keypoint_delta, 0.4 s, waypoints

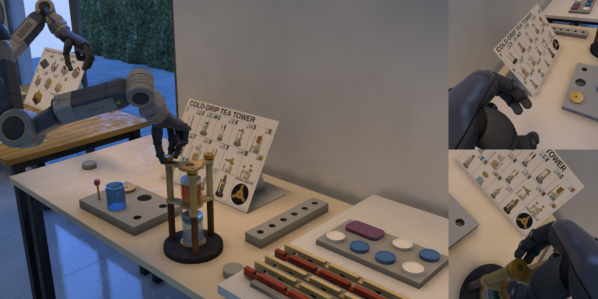R -157 507 1330, 0 100 -1, 49 1 87, 31, tips 15 24 124, 24 69 125, 6 70 125, -10 40 64, -21 39 57. L -514 376 1863, 1 91 -42, -100 0 -3, 32, tips 15 -24 124, 24 -70 125, 6 -70 125, -10 -40 66, -21 -39 60. Base. Camera 772, -1 35 94, 100 2 0

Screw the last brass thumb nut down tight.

R500500501541500501459499499t500500500m500500500r500500502l500500503 L501500500494500500503500501i500499500m500501500r500500499l500500500 B500500500
